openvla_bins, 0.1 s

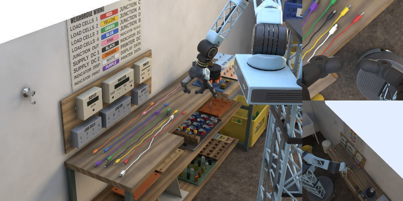R 232 -42 2458, -23 83 51, 95 8 30, 26, tips 0 -27 158, 30 125 157, 0 22 159, -30 124 157. Base. Camera 2041, 1 -89 -45

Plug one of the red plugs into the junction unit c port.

129 130 132 127 142 134 40 128 129 127 128 128 128 128 128 128 128 128 128 128 128 128
